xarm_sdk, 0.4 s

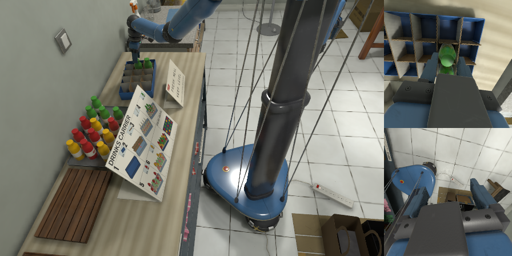R 321 -495 974, 0 0 -100, 0 -100 0, 94. L 587 548 932, 7 18 -98, 94 -34 0, 44. Base. Camera -736 491 1761, 64 -11 -76, -25 -96 -7
right.set_servo_cartesian([321.1, -494.6, 974.4, 179.9, 0.1, 0.0])
right.set_gripper_position(850)
left.set_servo_cartesian([586.8, 547.9, 932.5, -179.9, -11.3, 69.9])
left.set_gripper_position(394)
base.move(0.0, 0.0, 0.0)

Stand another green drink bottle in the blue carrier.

right.set_servo_cartesian([320.7, -494.9, 974.5, 180.0, 0.1, 0.0])
left.set_servo_cartesian([548.2, 586.3, 982.4, -180.2, -11.8, 69.9])
base.move(-0.1, 0.1, 0.0)
